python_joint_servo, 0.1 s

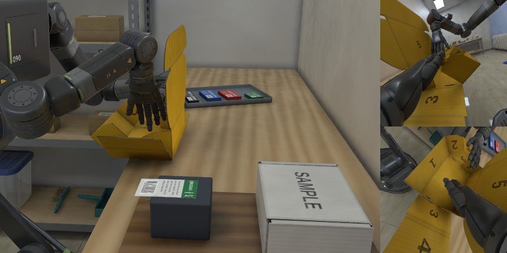R joints 66 23 -56 94 75 -100 -37, 452 -77 907, 6 -36 -93, -14 92 -37, 22, tips 56 104 74, 27 143 96, 2 139 115, -18 145 97, -40 123 85. L joints 11 31 0 95 107 -83 -54, 384 184 845, -14 -68 -72, -39 71 -59, 30, tips 55 -104 74, 27 -144 97, 4 -153 102, -18 -145 97, -37 -126 81. Torso joints 271. Base. Camera 890 -1153 1302, -25 91 -32, 96 27 1
right.servo_j([1.159, 0.394, -0.975, 1.640, 1.302, -1.748, -0.649])
right.gripper.move(0.022)
right.move_thumb(0.056, 0.104, 0.074)
right.move_index(0.027, 0.143, 0.096)
right.move_middle(0.002, 0.139, 0.115)
right.move_ring(-0.018, 0.145, 0.097)
right.move_little(-0.040, 0.123, 0.085)
left.servo_j([0.192, 0.548, 0.003, 1.655, 1.867, -1.455, -0.946])
left.gripper.move(0.030)
left.move_thumb(0.055, -0.104, 0.074)
left.move_index(0.027, -0.144, 0.097)
left.move_middle(0.004, -0.153, 0.102)
left.move_ring(-0.018, -0.145, 0.097)
left.move_little(-0.037, -0.126, 0.081)
torso.move(0.271)
base.move(0.000, 0.000, 0.000)

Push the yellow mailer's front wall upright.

right.servo_j([1.059, 0.520, -0.829, 1.845, 1.449, -1.656, -0.557])
right.gripper.move(0.027)
right.move_middle(0.004, 0.150, 0.106)
right.move_ring(-0.017, 0.145, 0.097)
left.servo_j([0.198, 0.550, -0.011, 1.637, 1.861, -1.459, -0.916])
left.move_thumb(0.056, -0.104, 0.074)
left.move_index(0.027, -0.143, 0.097)
left.move_middle(0.005, -0.153, 0.102)
left.move_little(-0.042, -0.119, 0.088)
torso.move(0.270)
